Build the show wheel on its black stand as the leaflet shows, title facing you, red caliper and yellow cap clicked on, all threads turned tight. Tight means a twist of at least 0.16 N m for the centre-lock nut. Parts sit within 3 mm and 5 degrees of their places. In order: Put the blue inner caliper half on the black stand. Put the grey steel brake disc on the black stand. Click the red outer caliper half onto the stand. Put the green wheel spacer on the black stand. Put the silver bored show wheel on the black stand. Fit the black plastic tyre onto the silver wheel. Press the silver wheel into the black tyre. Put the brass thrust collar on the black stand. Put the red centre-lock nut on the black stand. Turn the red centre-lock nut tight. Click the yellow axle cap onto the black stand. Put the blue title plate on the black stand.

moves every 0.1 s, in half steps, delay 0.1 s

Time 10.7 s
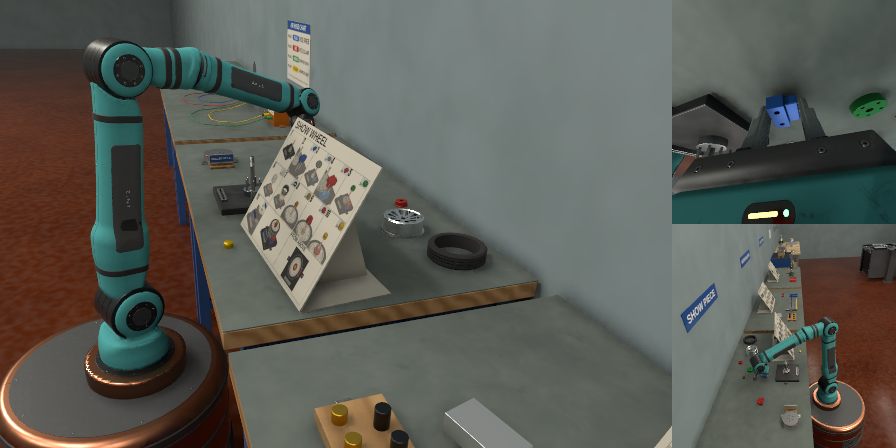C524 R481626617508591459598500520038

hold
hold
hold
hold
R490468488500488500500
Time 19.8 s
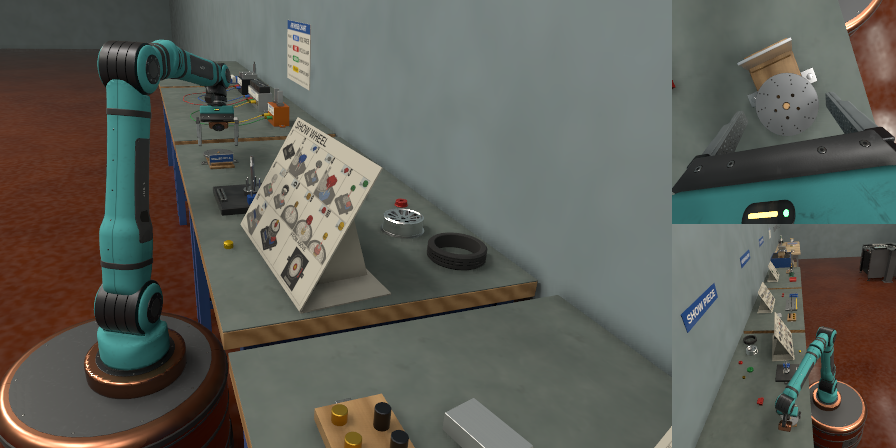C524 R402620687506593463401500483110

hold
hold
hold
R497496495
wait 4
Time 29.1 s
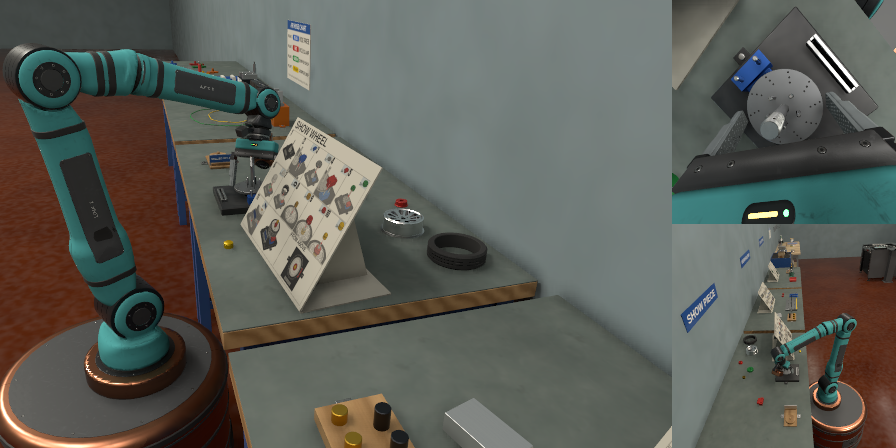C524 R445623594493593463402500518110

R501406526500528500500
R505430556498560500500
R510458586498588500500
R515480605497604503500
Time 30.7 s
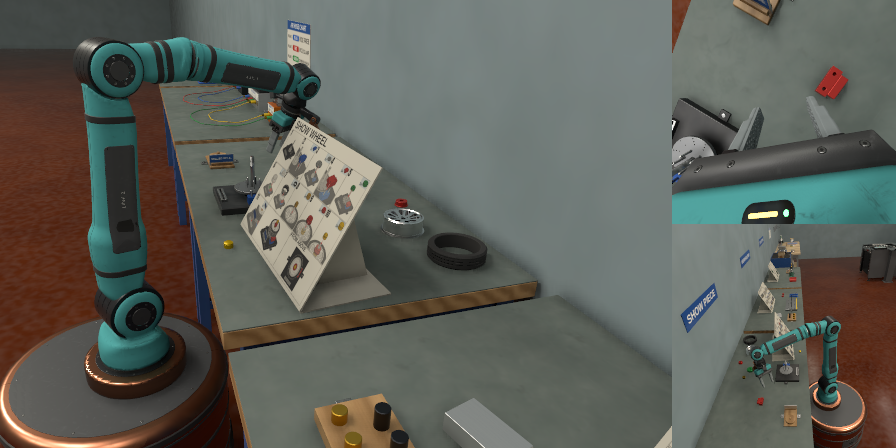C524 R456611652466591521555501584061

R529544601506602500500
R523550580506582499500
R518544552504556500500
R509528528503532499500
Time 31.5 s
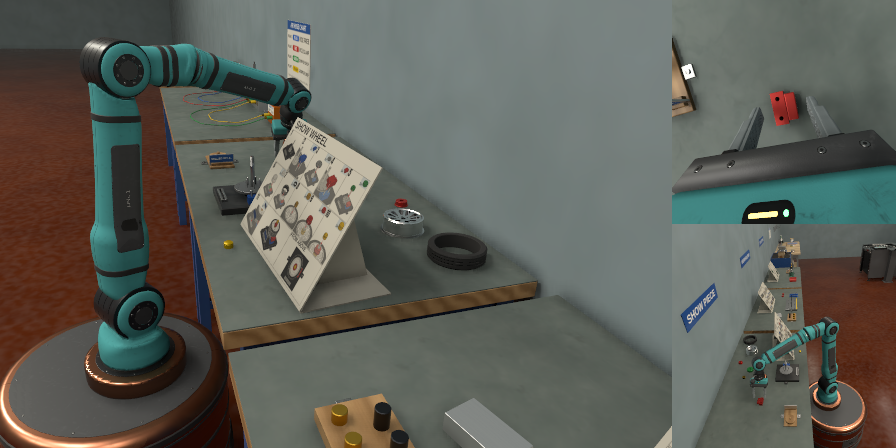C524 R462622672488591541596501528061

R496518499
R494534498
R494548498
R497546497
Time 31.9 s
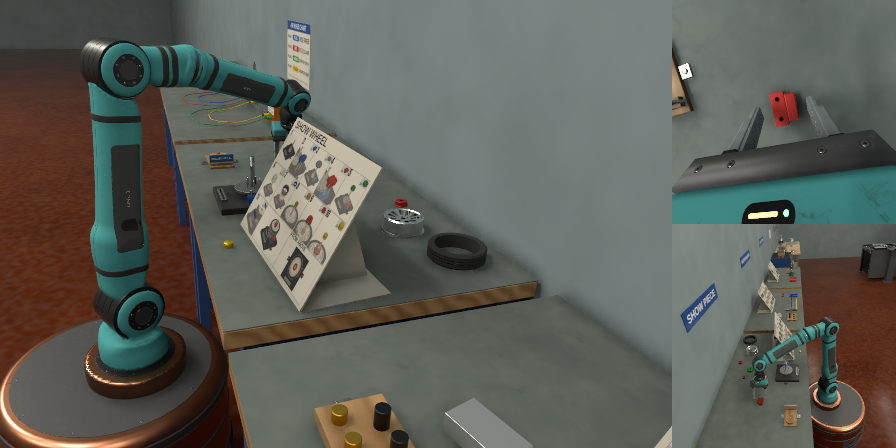C524 R462624672488591541596500528061

R497530497
hold
hold
R498498499500500500466
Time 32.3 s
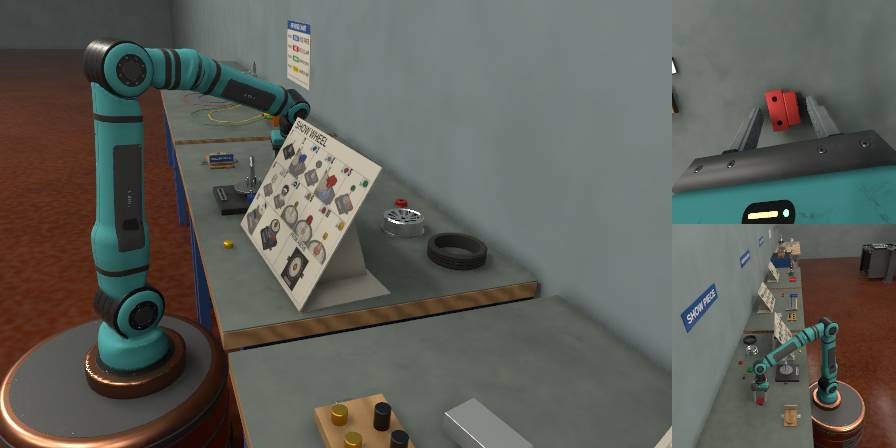C524 R462630672488591541596500528061

hold
hold
hold
R499494498
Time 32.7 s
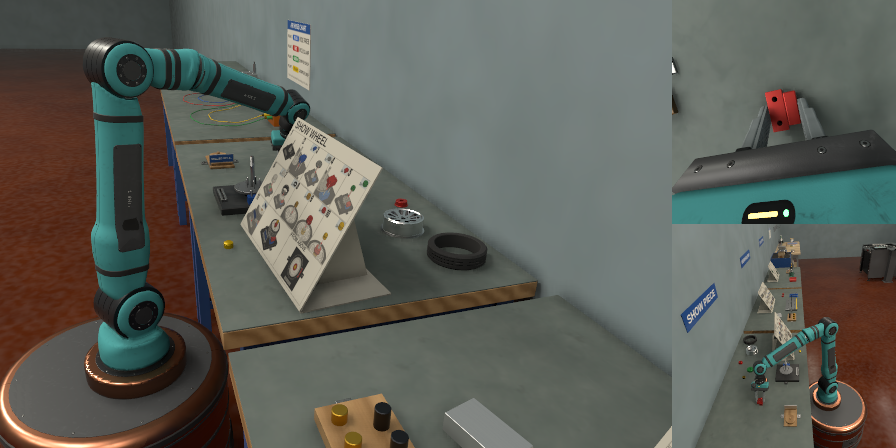C524 R462631672488591541596500528038

R499480498
R499464498
R499450498
R499446498
R498458499
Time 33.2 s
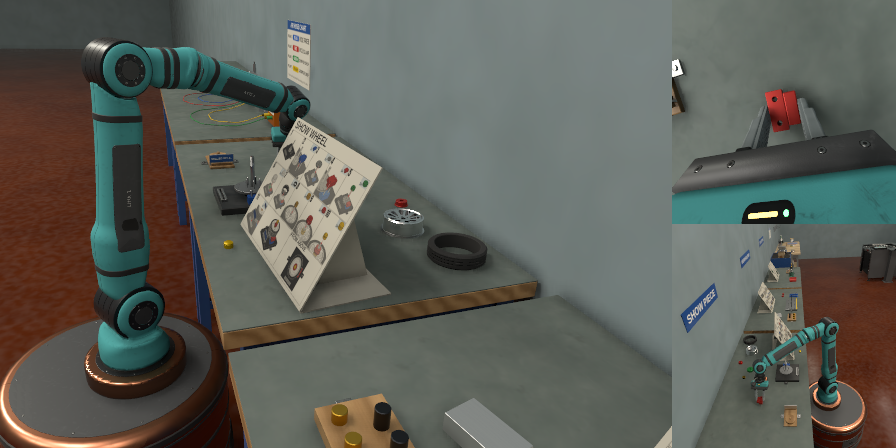C524 R462627672488591541596500528038

hold
hold
hold
hold
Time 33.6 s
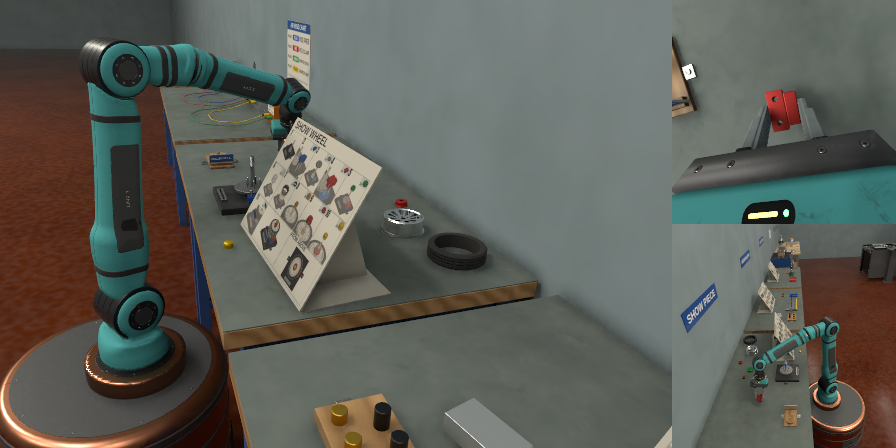C524 R462622672488591541596500528038

R495468480501490498500
R491440458501480498500
R488416434501468498500
R485412417500458500500
R484416408500452500500
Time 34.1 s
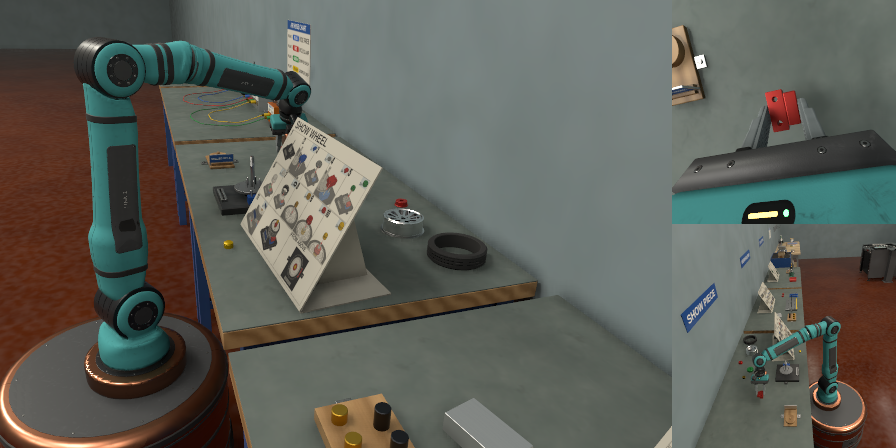C524 R461613666484591539592499538038

R482422404499450502500
R482428402499450502500
R483434399499450502500
R483438401500450500500
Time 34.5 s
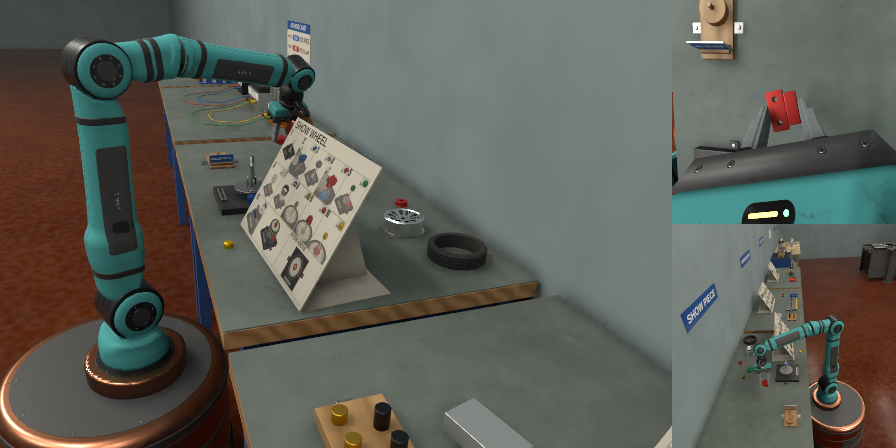C524 R459603653475591535581499559038

R483442399500450500500
R483446400500448500500
R484452399499448501500
R485456400497448500500
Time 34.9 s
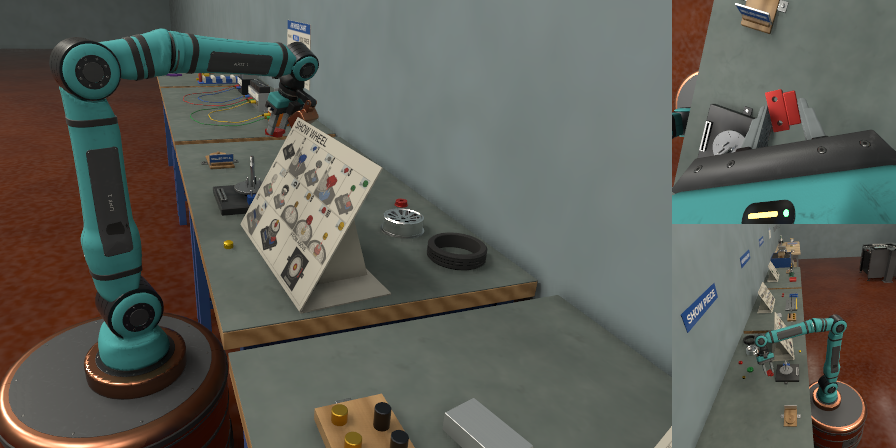C524 R456593637467591527562499579038

R484460397498450501500
R485464398500450500500
R486470398498450501500
R484476398498448501500
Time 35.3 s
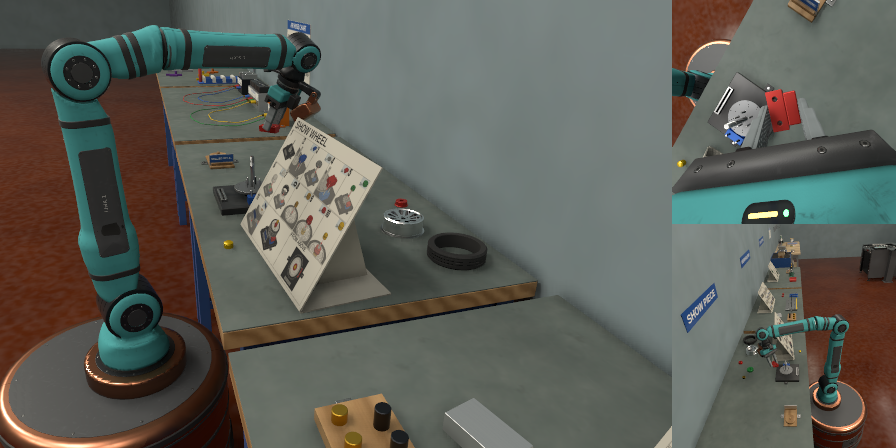C524 R454587621461591517538499593038

R486484399498448501500
R487492398500448500500
R488504399500450500500
R487518399498450500500
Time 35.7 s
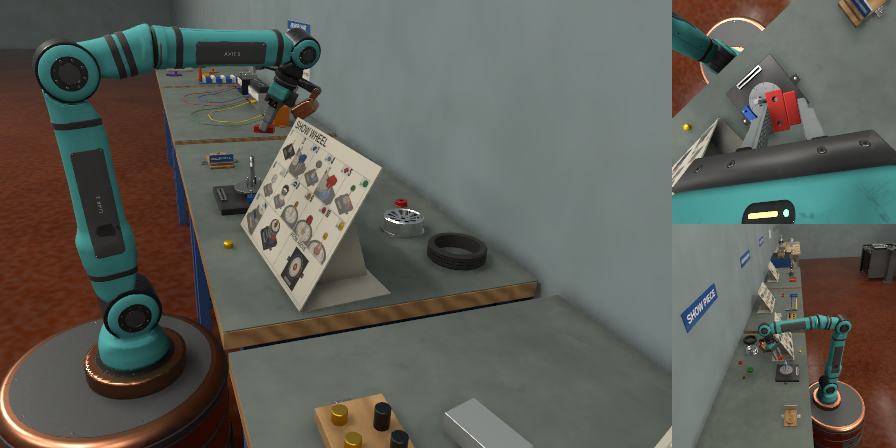C524 R452584604458591504507499600038

R486536400498450500500
R489564406498452500500
R491590413498456500500
R493614432498466500500
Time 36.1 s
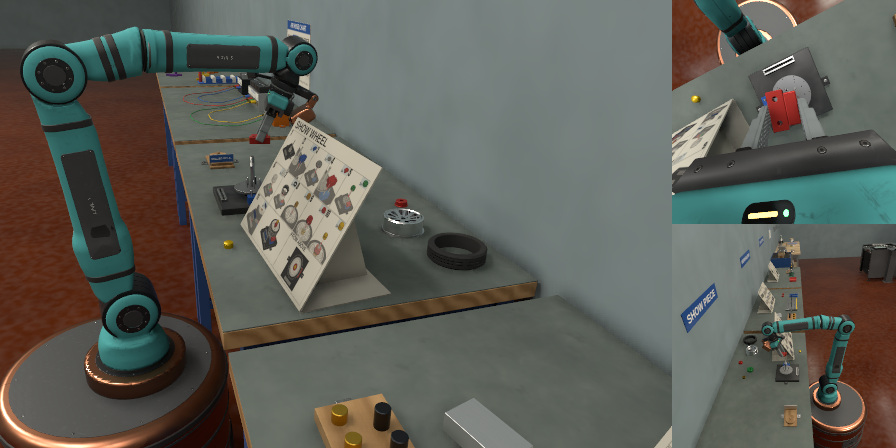C524 R451589590458591494484499599038

R495624452498476498500
R495614472501486498500
R496592486501492498500
R497556495
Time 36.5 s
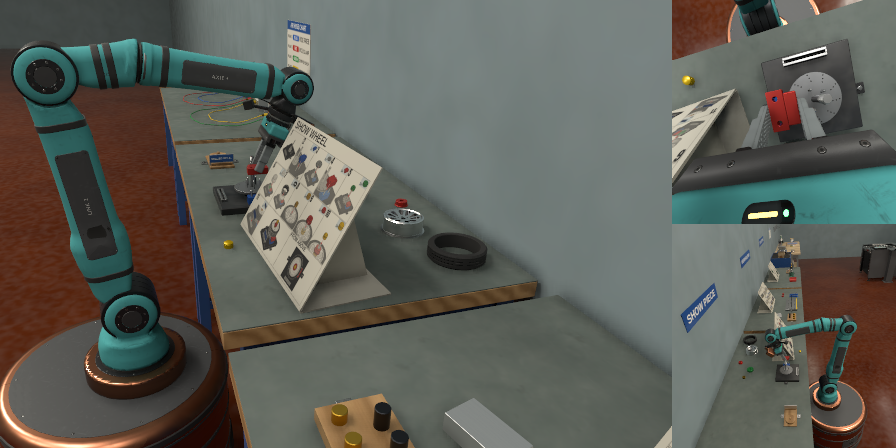C524 R450608581459590487468500595038

R499528497
hold
hold
R498498499
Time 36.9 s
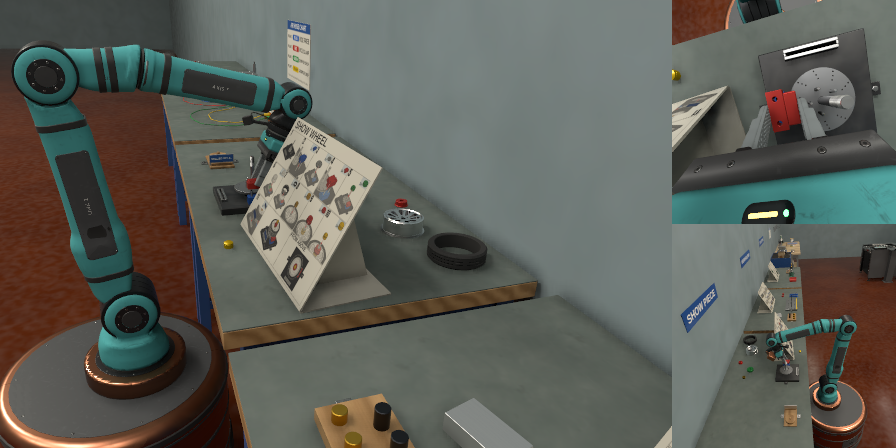C524 R450615580460591486467500594038

hold
R498500499
R498504499
R498510499
R498516499
R496520499
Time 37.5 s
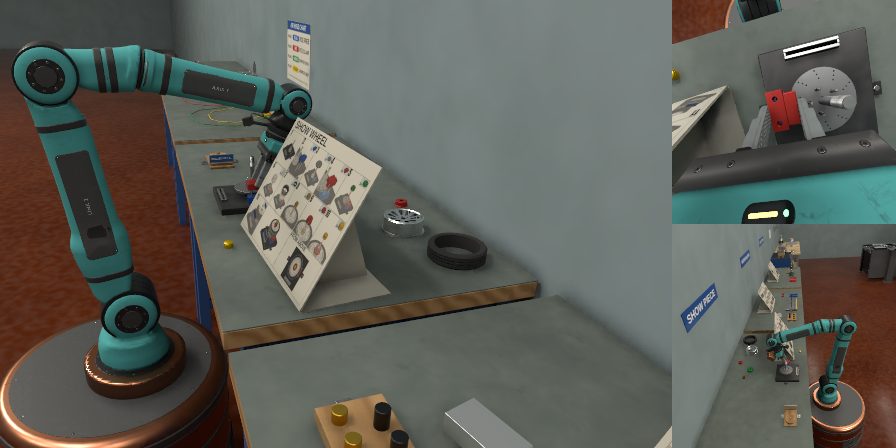C524 R450616580460591486467500594038

R496522499
R496524499
R496524499
R496520499
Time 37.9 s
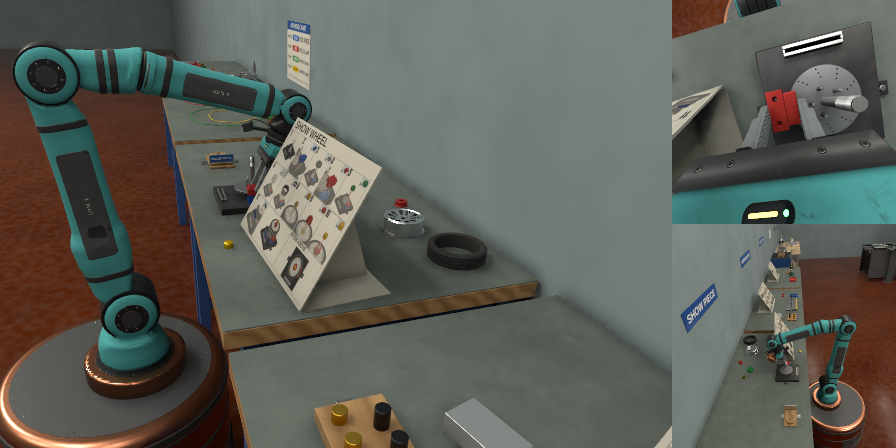C524 R450620580460591486467500594038

R496514499
R496508499
R498498499
R498494499
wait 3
R498494499500500500510
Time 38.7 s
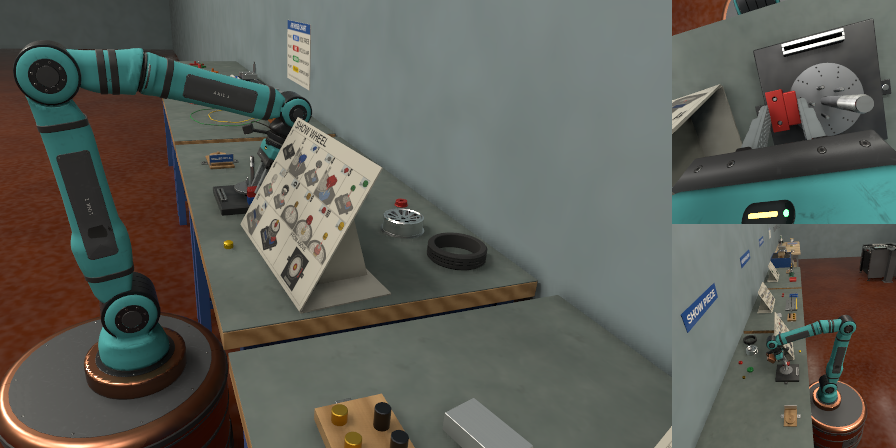C524 R450621580460591486467500594038

R498494499500500500509
hold
hold
R498480499
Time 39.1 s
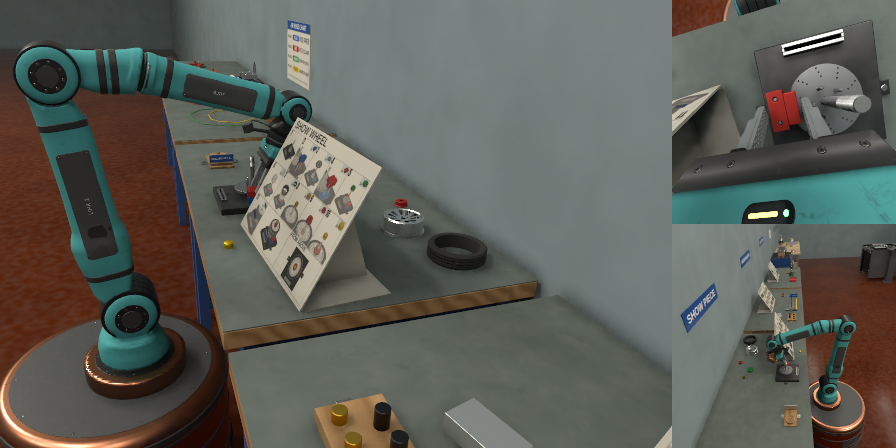C524 R450620580460591486467500594047

R498448499
R519428507501500496500
R552426521503500491500
R591446537505500485529
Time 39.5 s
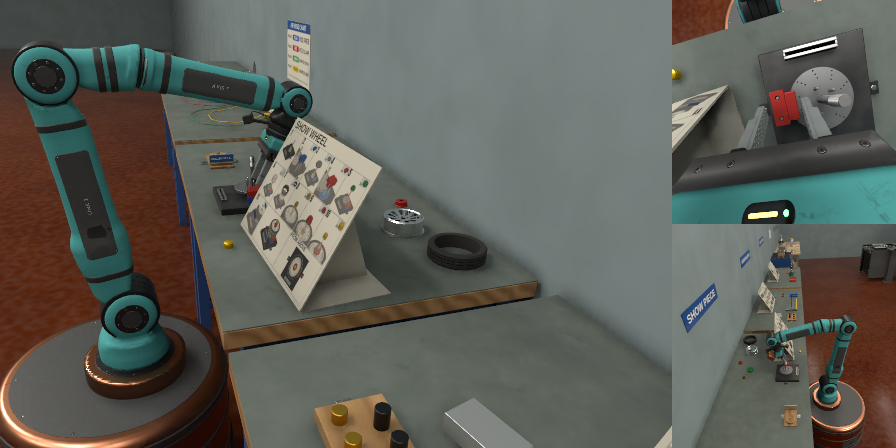C524 R451613581461591487467500594047

R619470548507498481500
R634490554508498477500
R639504556509498476500
R641512557509498476500
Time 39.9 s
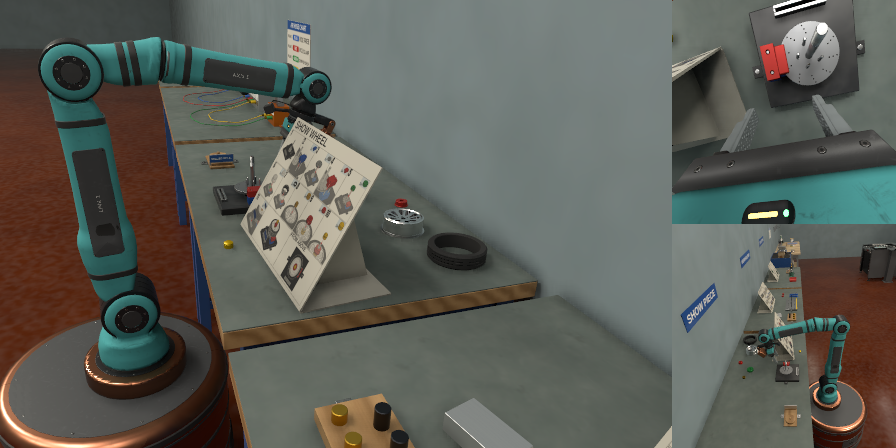C524 R472608589472596490466500594076

R641518558509496476500
R641524556510496474500
R639528556510496474500
R638534554510498474500
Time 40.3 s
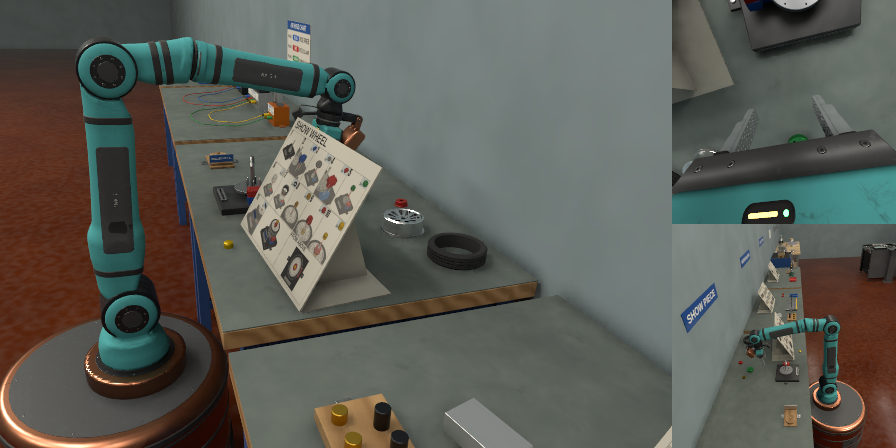C524 R495612598485599495464500593076

R636544554509498476500
R619552546509498478500
R593560536507498481500
R561550524
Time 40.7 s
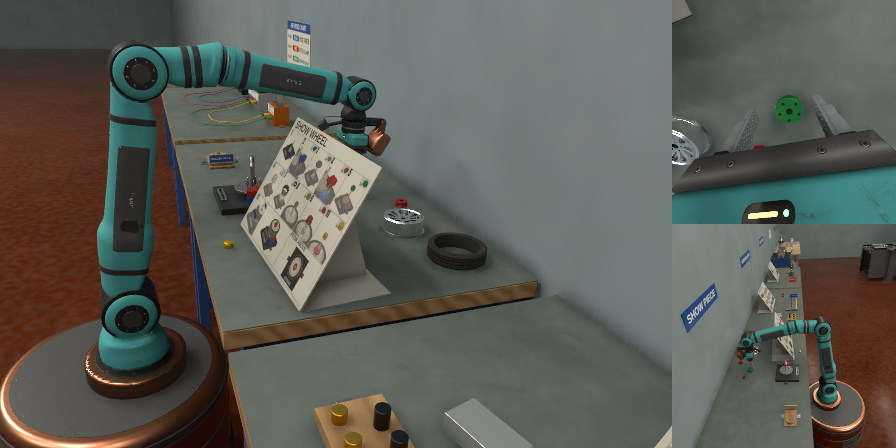C524 R513618606495600498463500593076

R532532513
hold
hold
R498498499501500498500
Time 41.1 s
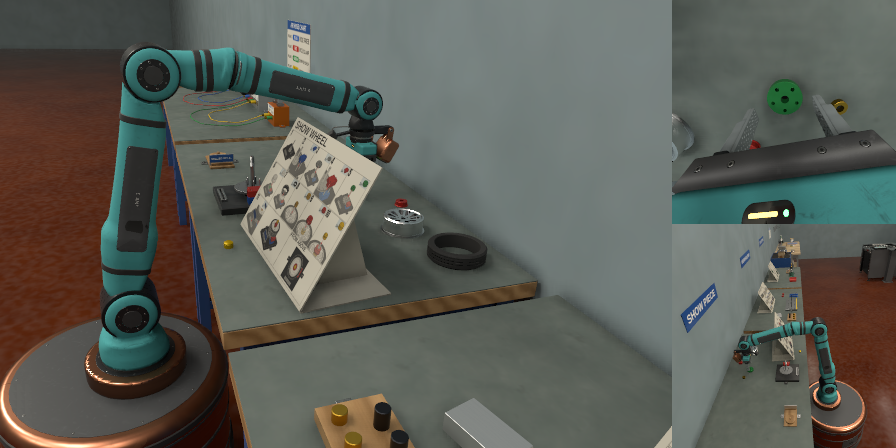C524 R519624608499600500463500593076

R498498499
R498500499
R494514500
R491530501
R491538501
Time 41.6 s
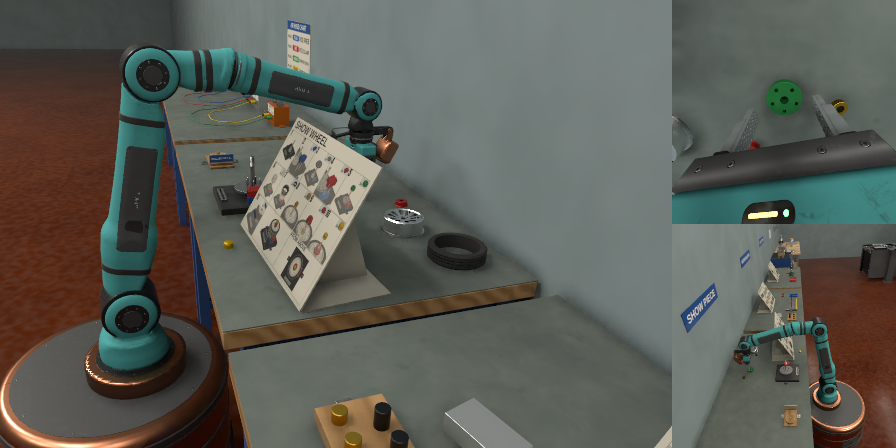C524 R519625608500600500463500593076

R494538500
R496524499
hold
hold
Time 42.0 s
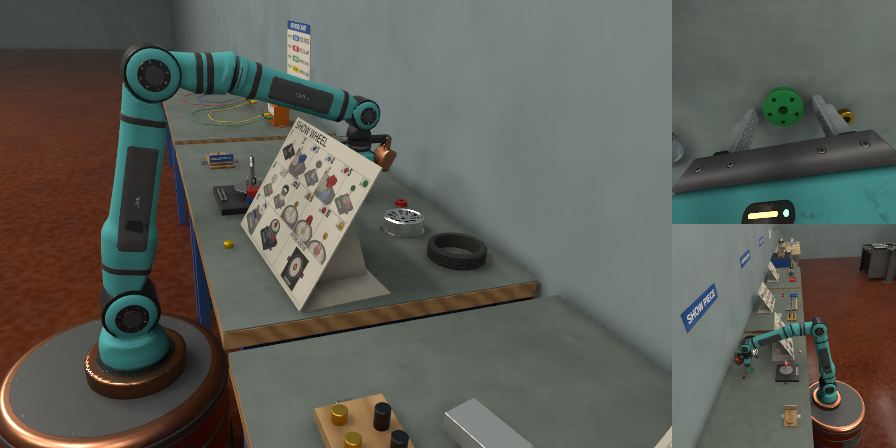C524 R518631609500600500463500593076

R499498497501500498466
R499498497
hold
R498498499500500500500
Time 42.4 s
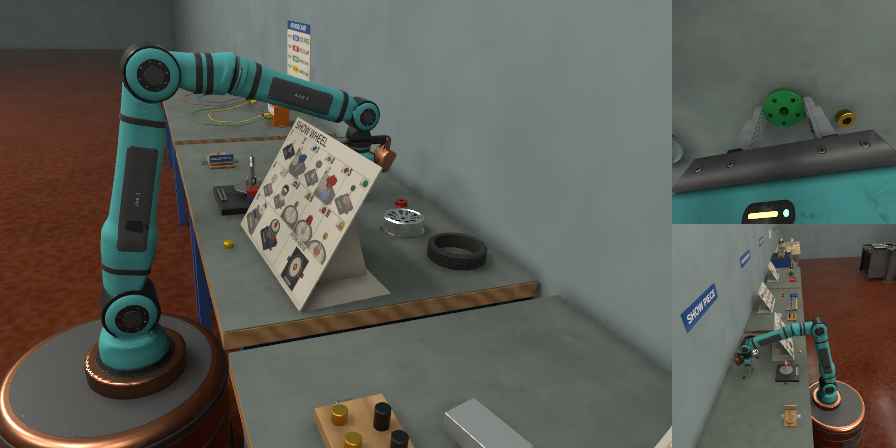C524 R518631608500600500463500593053

R498496499
R498480499
R499464497
R499448497
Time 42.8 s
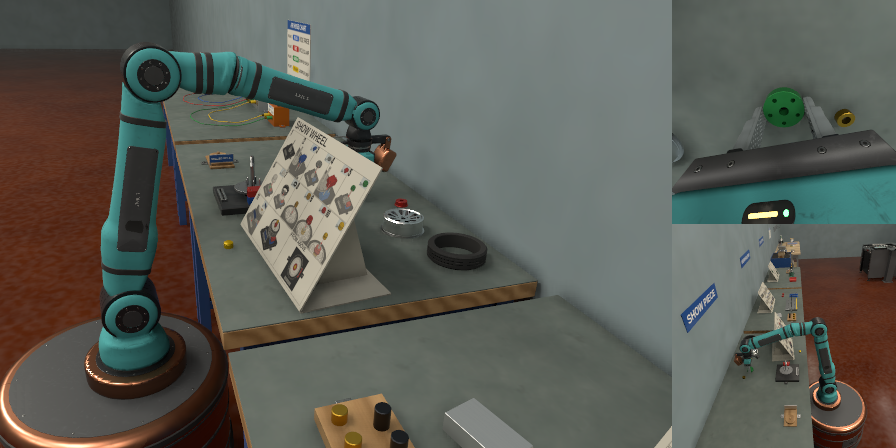C524 R518629609500600500463500593053

R497446497
R498458499
hold
hold
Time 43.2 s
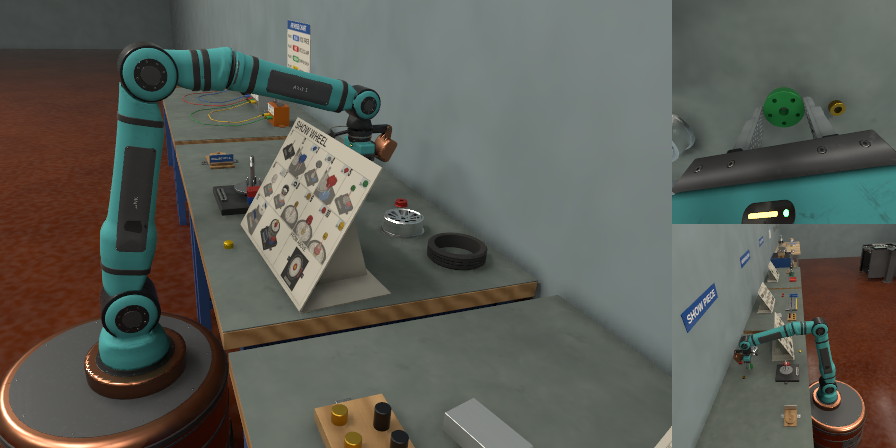C524 R518623608500600500463500593053

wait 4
R497496497
hold
hold
R485468494500494500500
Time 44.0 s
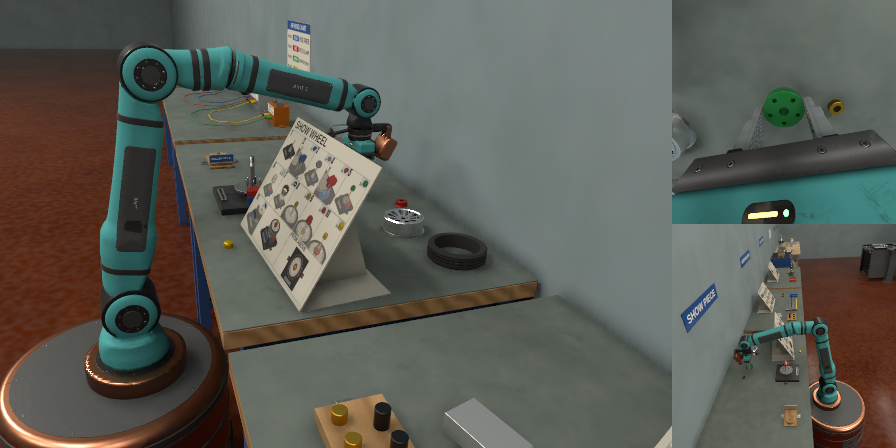C524 R518622608500600500463500593053

R469440492500488500500
R441418487500476500500
R418416482500466500500
R402424478500458500500
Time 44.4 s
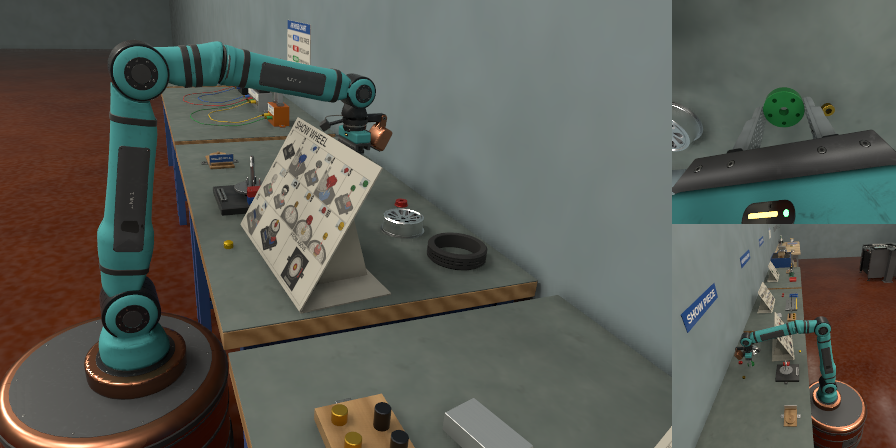C524 R513614607500600500456500590053

R394432478500454500500
R391442475500452500500
R390448476500452500500
R391454476500452500500
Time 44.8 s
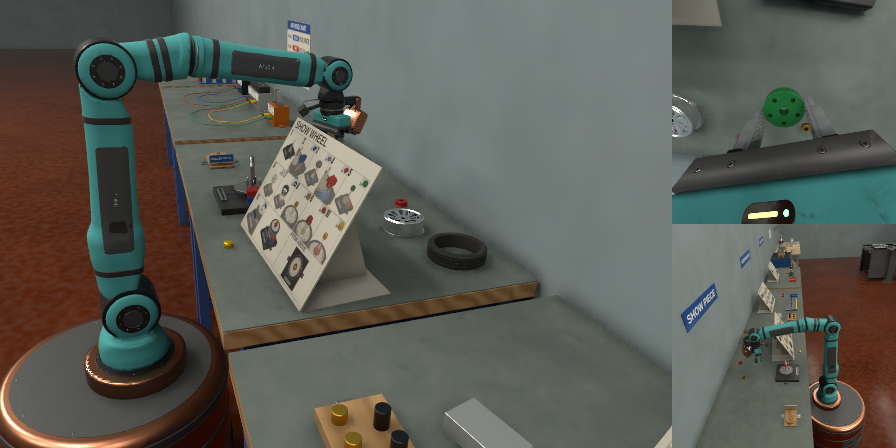C524 R496604604501600500434501575053

R389458476501454501500
R390462477501454501500
R390466477500454503500
R389468476500452500500
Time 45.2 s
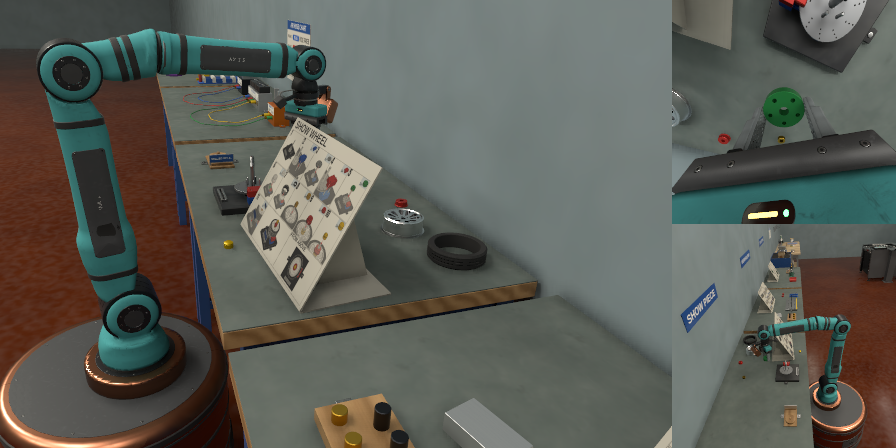C524 R479597600501600500417500556053

R391472476500452500500
R390476477500452500500
R391482477500454500500
R394490478501454502500
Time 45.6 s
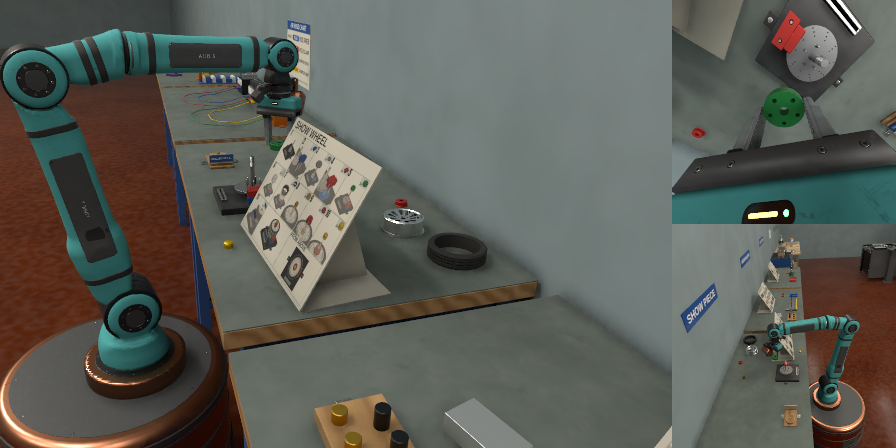C524 R462593597501600500405501532053

R400500480501458502500
R425514485500468502500
R452528490500480500500
R477526495
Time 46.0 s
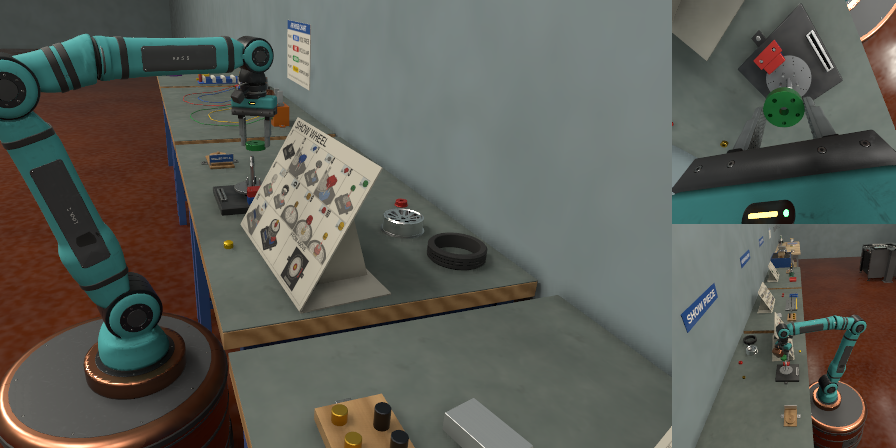C524 R447594594501600501401501510053

hold
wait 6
R498498502
hold
hold
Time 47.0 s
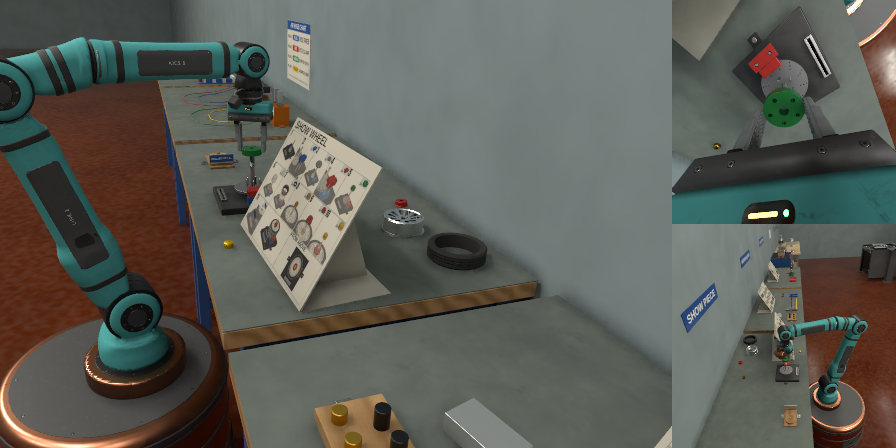C524 R445597593501600501400501508053

hold
R496502500
R496508500
R496514500
R498516500
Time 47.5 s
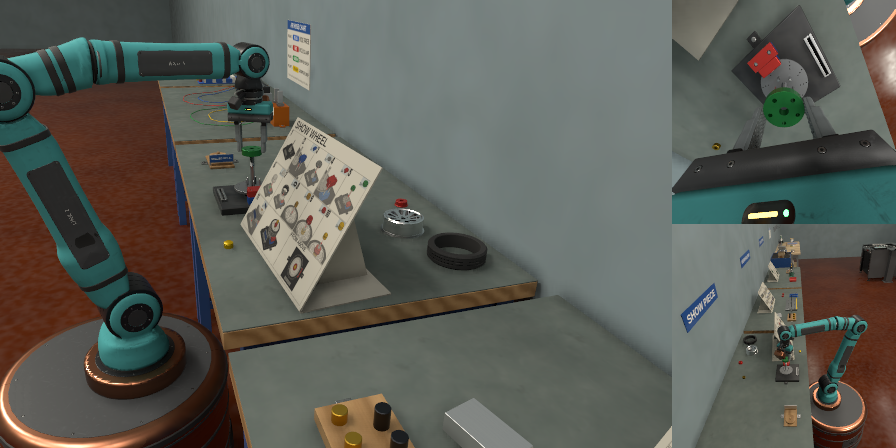C524 R445598594501600501400501508053

R498512500
hold
hold
hold
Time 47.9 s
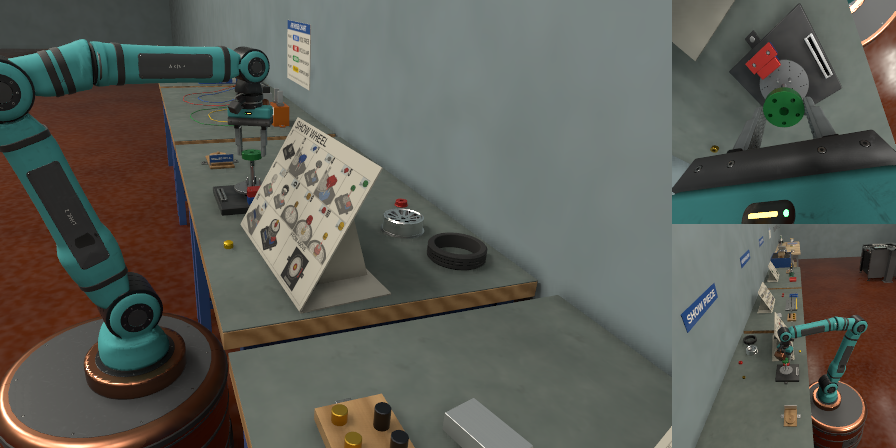C524 R445600594501600501400501508053

hold
R498528498
R498558500
R498578500
R498576500
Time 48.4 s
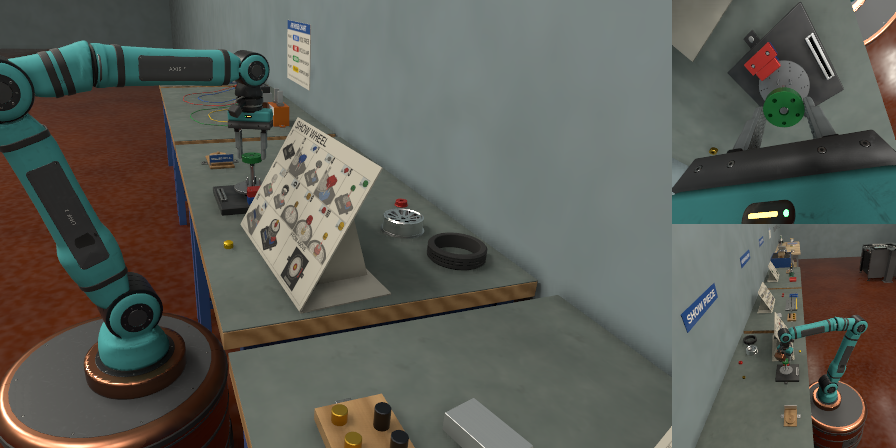C524 R445604594501600501400500508053

R498562498500500500500
R498548498
R498542500
R498540500
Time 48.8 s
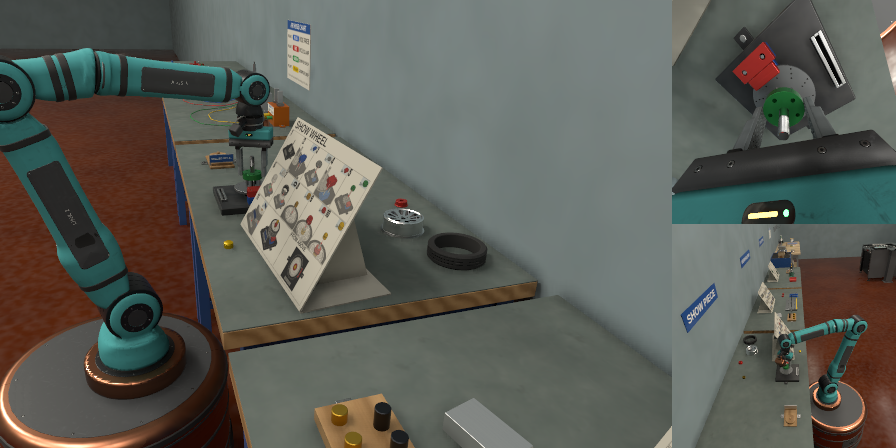C524 R445616594500600501400500508053

R498530500
hold
hold
hold
